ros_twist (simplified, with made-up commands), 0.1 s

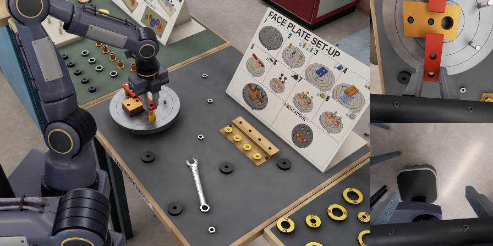R 398 -199 310, 0 0 -100, 0 -100 0, 110. L 178 447 124, 0 0 -100, 56 83 0, 24. Base. Camera 650 -456 1046, -26 66 -70, 93 36 -1

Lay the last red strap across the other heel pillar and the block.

right_twist: {linear: {x: 0.000, y: 0.000, z: 0.000}, angular: {x: 0.00, y: 0.00, z: 0.00}}
right_gripper: {position: 0.110}
left_twist: {linear: {x: 0.003, y: -0.003, z: -0.009}, angular: {x: 0.00, y: 0.00, z: 0.00}}
left_gripper: {position: 0.000}
cmd_vel: {linear: {x: 0.000, y: 0.000}, angular: {z: 0.00}}
